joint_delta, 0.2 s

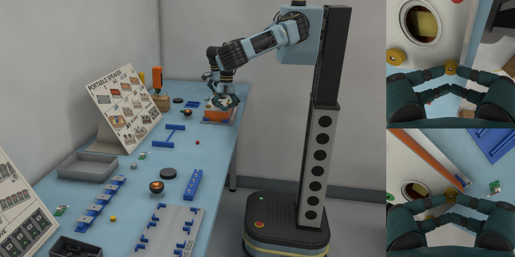R joints 44 30 -64 102 54 -103 108, 400 -117 67, -10 -8 -99, 67 -74 -1, 14, tips 19 -15 108, 19 16 107, -19 5 107, -19 -4 107. L joints 72 41 -103 121 -116 84 -92, 333 136 66, -1 13 -99, -100 -7 0, 15, tips 19 15 107, 19 -16 107, -19 -6 109, -19 6 108. Torso joints 756. Base. Camera 149 1610 597, 20 -90 -39, -98 -22 -1

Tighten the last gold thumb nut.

R498497497491499501502486t500514489i500479482m500481481r500518482 L497497495494496500496498t500500501i500502500m500503498r500498497 T499 B500500500
